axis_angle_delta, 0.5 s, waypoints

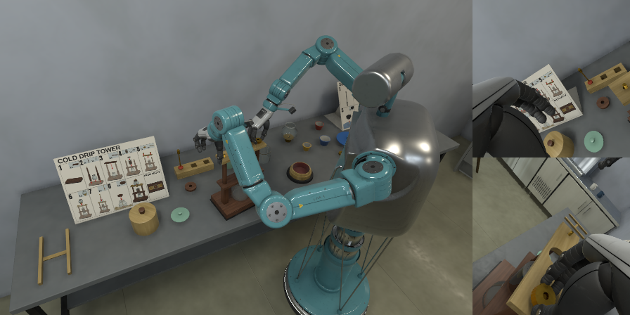R 472 -30 330, 0 0 -100, 59 81 0, 23, tips 14 27 124, 21 65 125, 4 64 125. L 561 257 448, 0 0 -100, -90 43 0, 74, tips 15 -2 124, 21 -91 126, 4 -91 125. Base. Camera 223 960 1104, 25 -71 -65, -94 -35 2

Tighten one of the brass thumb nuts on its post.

right position: 0.1 0.0 0.0; rotation: 0.02 0.04 -1.00 3.1; gripper: 0.8; thumb: 0.2 1.0 -0.3; index: -0.1 -0.6 -0.2; middle: 0.0 -0.4 -0.1
left position: 0.0 0.0 0.0; rotation: 0.40 0.00 -0.91 0.5; gripper: 7.5; thumb: 0.0 0.0 0.0; index: 0.0 0.0 0.0; middle: 0.0 0.0 0.0
base: 0.0 0.0 0.0
